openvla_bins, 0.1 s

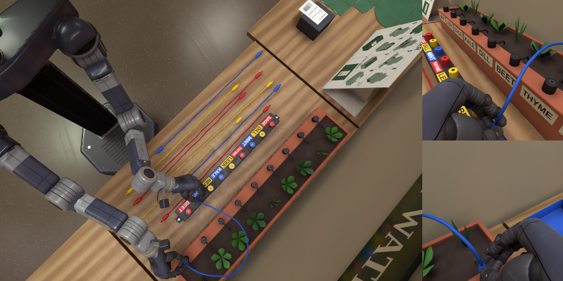R -99 416 869, 61 21 76, -7 97 -21, 0, tips 18 41 123, 25 59 127, 6 53 124, -10 41 62, -21 40 56. L -53 224 969, 30 69 66, -87 48 -10, 0, tips 16 -43 122, 26 -53 125, 6 -62 127, -10 -42 58, -22 -41 53. Base. Camera 1932, 2 -20 -98

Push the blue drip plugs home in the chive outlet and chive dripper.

128 127 128 128 128 128 0 128 128 128 128 128 128 128 128 128 128 128 128 128 128 128 127 127 128 128 128 128 0 128 127 128 128 128 128 128 128 129 128 128 128 128 128 128 128 128 128
